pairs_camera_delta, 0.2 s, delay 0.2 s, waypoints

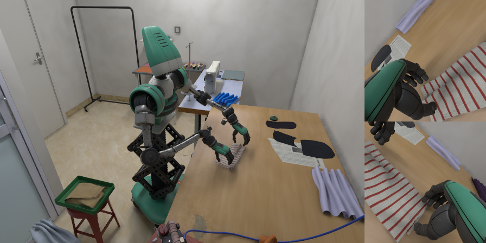R 252 232 1348, 15 87 47, 95 0 -31, 46, tips 15 17 125, 21 77 126, 4 77 126, -12 78 121, -28 80 109. L 380 140 1485, 3 87 49, -82 -26 51, 48, tips 15 -15 124, 21 -78 125, 4 -79 125, -13 -79 122, -28 -81 109. Base. Camera 1731, -1 -86 -51

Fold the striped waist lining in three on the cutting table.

R: position x=+5 y=+16 z=+6 rotation rx=+1.1 ry=-2.7 rz=+3.1 grip=+1 thumb thumb_x=+0 thumb_y=+0 thumb_z=+0 index index_x=+0 index_y=-1 index_z=+0 middle middle_x=+0 middle_y=-1 middle_z=+0 ring ring_x=+0 ring_y=+0 ring_z=+0 little little_x=+0 little_y=-1 little_z=+0 | L: position x=+2 y=+0 z=+1 rotation rx=-0.1 ry=+0.4 rz=+0.6 grip=-1 thumb thumb_x=+0 thumb_y=+0 thumb_z=+0 index index_x=+0 index_y=+0 index_z=+0 middle middle_x=+0 middle_y=+0 middle_z=+0 ring ring_x=+0 ring_y=+0 ring_z=+0 little little_x=+0 little_y=+0 little_z=+0 | base forward=+0 left=+0 turn_left=+0.0
